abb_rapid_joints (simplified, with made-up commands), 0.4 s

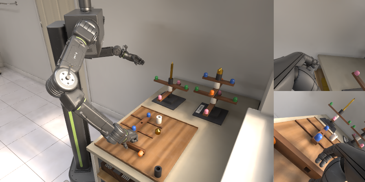R joints -37 66 -8 82 139 -40 -113, 261 -432 34, 7 10 -99, 59 80 12, 34, tips 12 16 104, 20 63 105, 5 62 105, -8 33 56, -18 33 50. L joints -40 14 13 134 21 -36 76, 369 258 201, 61 -61 -51, -63 -76 15, 81, tips 13 10 103, 18 -89 104, 3 -90 105, -11 -90 102, -24 -88 86. Torso joints 878. Base. Camera 257 -1151 742, 5 87 -49, 100 -6 -1
T_ROB_R: MoveAbsJ [-37.0,65.8,-7.8,82.5,138.6,-40.0,-113.4], v10, fine, tool0;
T_ROB_R: g_MoveTo 34.2;
T_ROB_R: Set_thumb [12.4,15.7,104.4];
T_ROB_R: Set_index [19.8,62.7,105.3];
T_ROB_R: Set_middle [4.9,62.3,104.9];
T_ROB_R: Set_ring [-8.3,33.4,55.7];
T_ROB_R: Set_little [-17.8,33.2,49.8];
T_ROB_L: MoveAbsJ [-39.8,14.3,12.7,134.1,20.8,-35.5,76.1], v10, fine, tool0;
T_ROB_L: g_MoveTo 80.6;
T_ROB_L: Set_thumb [12.7,10.3,103.3];
T_ROB_L: Set_index [17.7,-89.1,104.2];
T_ROB_L: Set_middle [3.3,-89.5,105.2];
T_ROB_L: Set_ring [-10.5,-90.1,102.1];
T_ROB_L: Set_little [-23.6,-87.9,85.7];
Set_torso [878.2];
Set_base [0.0,0.0,0.0];

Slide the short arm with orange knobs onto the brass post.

T_ROB_R: MoveAbsJ [-36.8,65.9,-7.8,82.2,138.7,-40.3,-113.4], v10, fine, tool0;
T_ROB_R: Set_thumb [12.5,15.3,104.3];
T_ROB_R: Set_index [20.6,62.7,105.3];
T_ROB_R: Set_middle [4.9,62.1,104.9];
T_ROB_R: Set_ring [-8.3,33.3,55.7];
T_ROB_R: Set_little [-17.3,33.3,49.2];
